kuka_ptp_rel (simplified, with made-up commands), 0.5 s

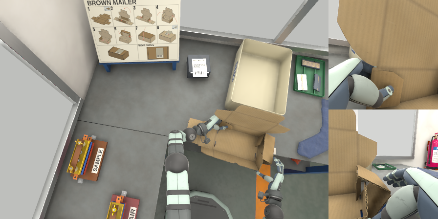R joints 4 32 117 133 -79 33 -141, 442 -145 883, 74 39 -54, 63 -69 36, 81, tips 12 -8 103, 17 88 103, 3 91 104, -10 95 100. L joints 83 11 5 52 -70 14 6, 606 40 861, -1 -93 -36, -94 13 -31, 2, tips 14 -35 101, 18 -51 106, 3 -47 105, -10 -44 101. Torso joints 709. Base. Camera 304 302 1827, 32 6 -94, 17 -98 0

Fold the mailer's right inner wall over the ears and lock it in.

R: PTP_REL {A1 6.13, A2 9.88, A3 1.26, A4 -0.84, A5 15.59, A6 11.86, A7 22.56}
R: SET_thumb({thumb_x -0.2, thumb_y -3.2, thumb_z -1.3})
L: GRIP(0.0)
